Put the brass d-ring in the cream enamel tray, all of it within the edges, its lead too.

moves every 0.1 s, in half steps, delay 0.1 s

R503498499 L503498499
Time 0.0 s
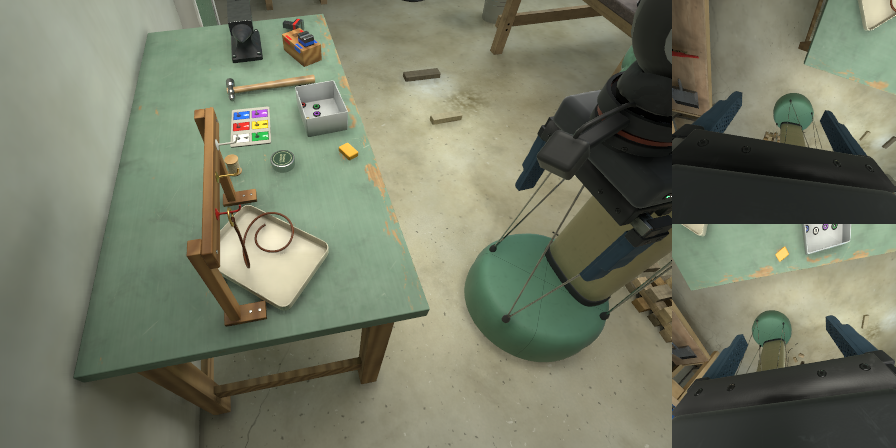C554 R541565452500600500476500597110e590530566 L559582303500600500476500597110e656545224

L496500503
L486502509499500502495
L466508518499500506500
L445514528498502508489
L427522536498502512500
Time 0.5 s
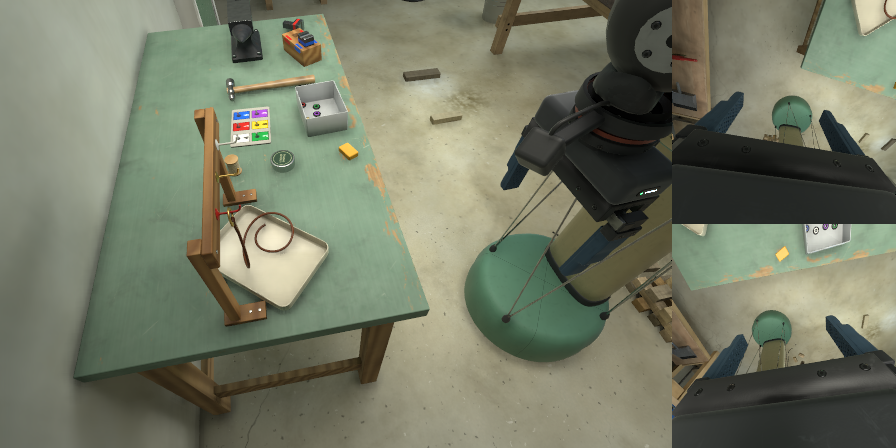C554 R541565451500600500476500597110e590530566 L549585307496600499477500597099e650545227

L411526544497502514495e420502540
R504496502 L406528546497502514500
L406526546497502514494
L406526546498500517500
L403526546498500517495
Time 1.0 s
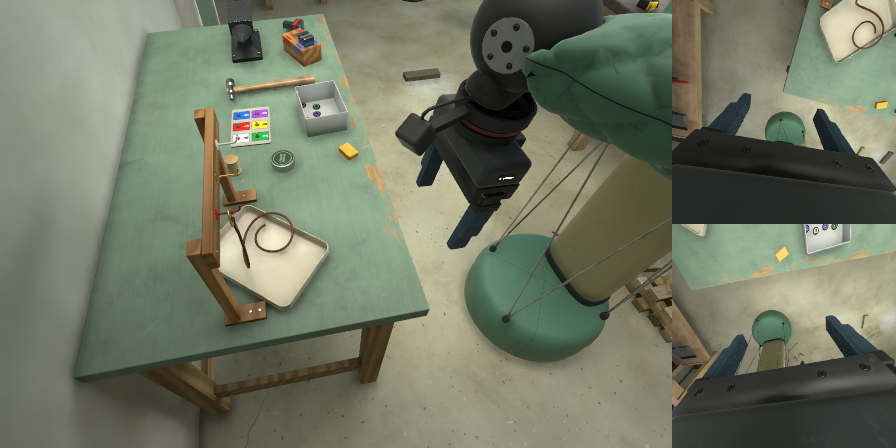C554 R541565452500600500476500597110e590530566 L524593319484599497478500598083e631546237

L404528545496502516500
L403528546496502516494
L403528546498502517500e425512562
L404526545498502517495e429516562
L403526544497502519500e430522565
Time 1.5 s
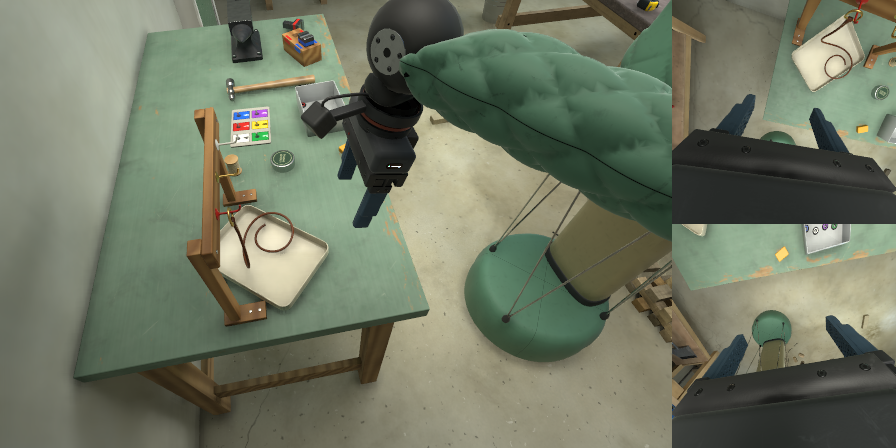C554 R541565452500600500476500597110e590530567 L497602332471596494480500598072e613549251

L404526545496502516494e429524571
L404526545496502516500e432526573
L404526545498502517496e432526577
L406530541498502517500
L411532537497500514500
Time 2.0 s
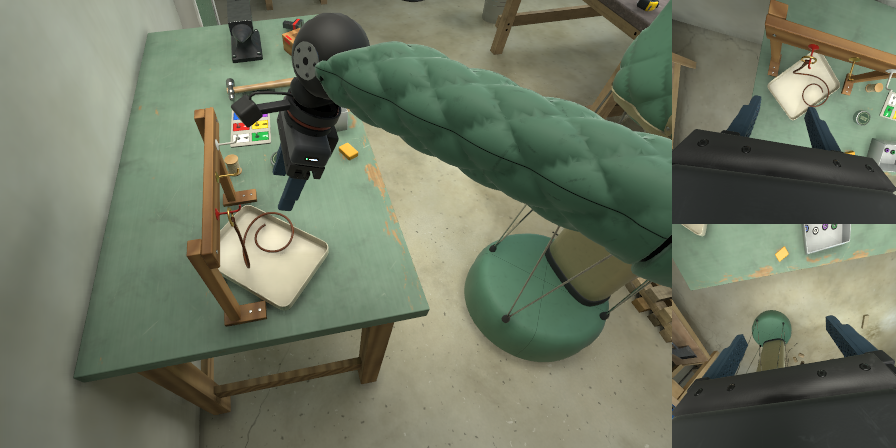C554 R541565452500600500476500597110e590530566 L471610343459591492481500598062e597554268

L422536529498500512500
L439538518499502511500
L461534506
R505496496 L478524500500500504497
L493514496499500502497
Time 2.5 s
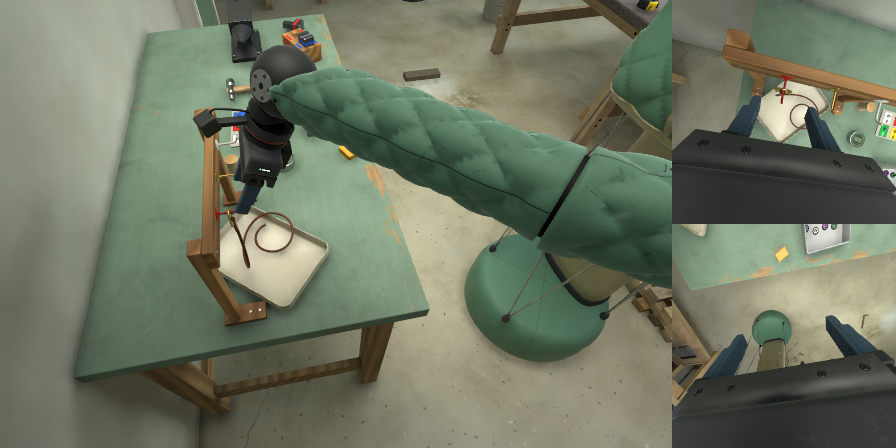C554 R541565452500600500476500597110e590530566 L458619347454588492482500598062e589560279

hold
hold
L503496499
hold
hold
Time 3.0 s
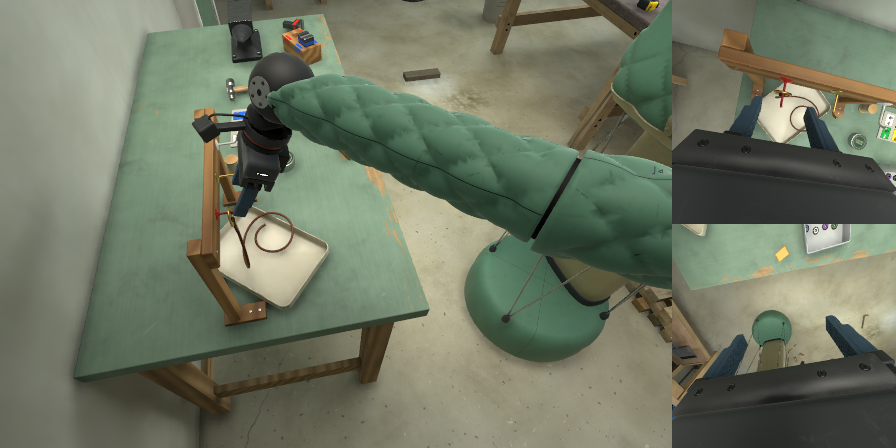C554 R541565452500600500476500597110e590530566 L458620347454588491482500598059e589560280

hold
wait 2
L505494498
L506492497
hold
hold
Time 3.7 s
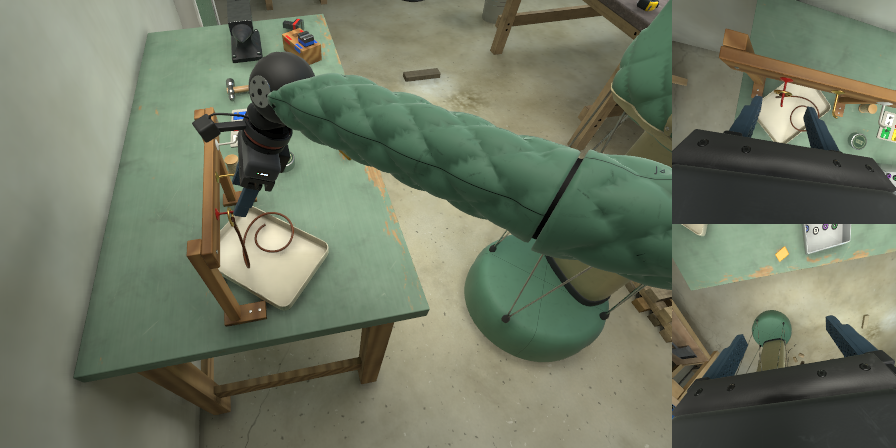C554 R541565452500600500476500597110e590530566 L459619347454588491482500598059e589560279

hold
L499506497
L494516495502500501493
L488528493
L480538492502500501488
